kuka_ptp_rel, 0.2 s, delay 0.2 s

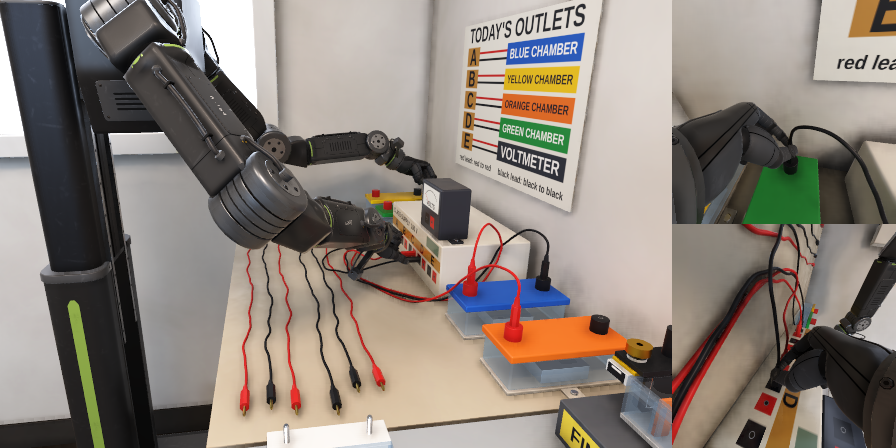R joints 35 34 -75 88 25 -9 -47, 520 -36 44, 82 13 -56, -16 99 0, 0, tips 17 34 103, 13 49 105, 5 37 53, -8 35 48, -18 35 43. L joints 33 13 5 58 33 -40 20, 696 292 116, 40 -52 -76, -86 -50 -11, 0, tips 17 -34 103, 13 -49 104, 6 -37 53, -8 -35 48, -18 -35 43. Torso joints 821. Base. Camera 235 -935 410, 15 94 -30, 99 -15 0

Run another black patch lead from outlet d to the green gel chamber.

R: PTP_REL {A1 -2.03, A2 0.72, A3 1.76, A4 2.16, A5 -1.36, A6 -1.12, A7 -0.15}
L: PTP_REL {A1 -0.53, A2 0.15, A3 0.21, A4 2.46, A5 -0.98, A6 -1.69, A7 1.41}
